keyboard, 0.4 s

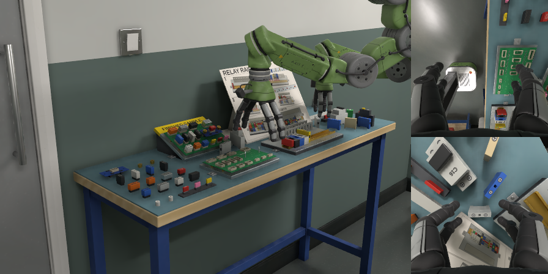R 486 477 1918, 0 100 0, -4 0 -100, 71, tips 18 -43 147, 18 43 147, -18 44 147, -18 -44 147. L 150 382 1311, 0 100 0, -65 0 76, 126, tips 18 74 147, 18 -74 147, -18 -74 147, -18 74 147. Base. Camera 545, 0 29 96, 100 1 0

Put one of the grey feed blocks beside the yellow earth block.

R> a1 f15 j1
